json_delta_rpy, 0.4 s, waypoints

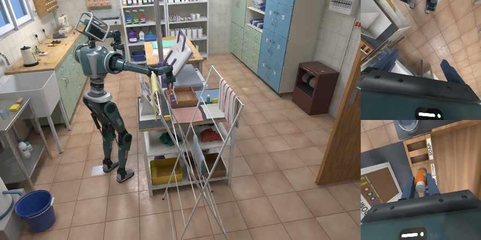R 505 -385 109, 9 10 -99, 74 -67 0, 29. L 343 83 384, 0 0 -100, 0 100 0, 110. Base. Camera -1151 -1913 1134, 65 55 -52, 63 -78 -4

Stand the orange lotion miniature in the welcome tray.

{"right": {"position": {"x": 2.0, "y": -2.1, "z": -25.9}, "rotation": {"roll": -0.1, "pitch": -0.1, "yaw": 0.0}, "grip": 0.24}, "left": {"position": {"x": -0.3, "y": 0.1, "z": 0.1}}, "base": {"forward": -0.1, "left": 0.0, "turn_left": 0.0}}
